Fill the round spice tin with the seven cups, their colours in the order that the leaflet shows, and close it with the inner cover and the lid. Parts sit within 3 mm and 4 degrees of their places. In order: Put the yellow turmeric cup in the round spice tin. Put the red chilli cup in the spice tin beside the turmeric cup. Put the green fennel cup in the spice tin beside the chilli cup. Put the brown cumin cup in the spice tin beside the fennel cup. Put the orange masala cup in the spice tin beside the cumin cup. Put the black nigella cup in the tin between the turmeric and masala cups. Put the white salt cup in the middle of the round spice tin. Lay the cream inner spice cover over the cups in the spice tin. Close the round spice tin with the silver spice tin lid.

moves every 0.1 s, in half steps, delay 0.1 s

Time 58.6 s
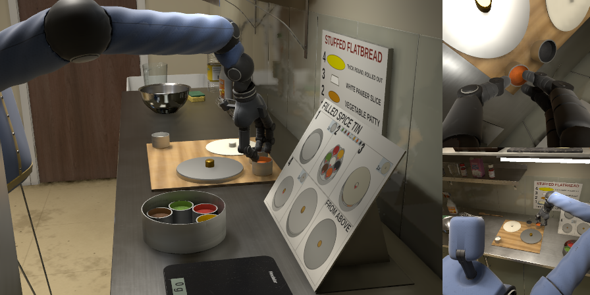C518 R527620613521593529555464575021t500478676i515521678m485521678e434523510

hold
R496510501
R494522499
R496526498
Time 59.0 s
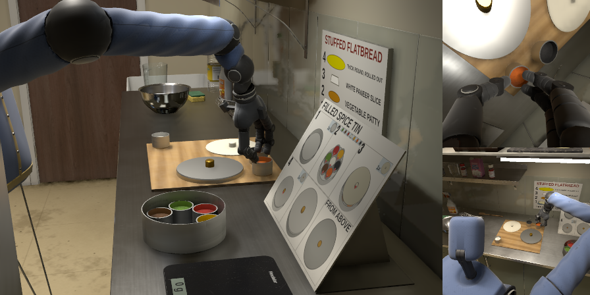C518 R527622613521593529555464575021t500478676i515521678m485521678e434525509

R498522501
R498516501
R497510502
R497504502
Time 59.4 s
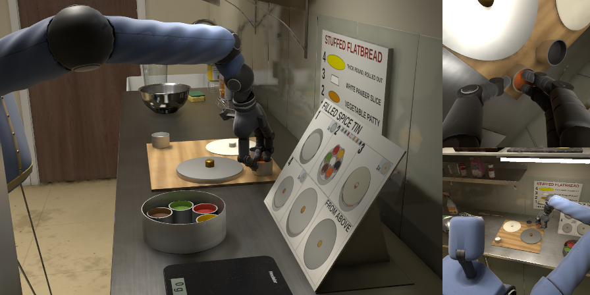C518 R526627613521593529555464575021t500478676i515521678m485521678e435527509

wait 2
Rt500504500i500496500m500497500
Ri500495500m500496500
Rt500504500i500495500m500496500
Rt500499500i500494500m500496500
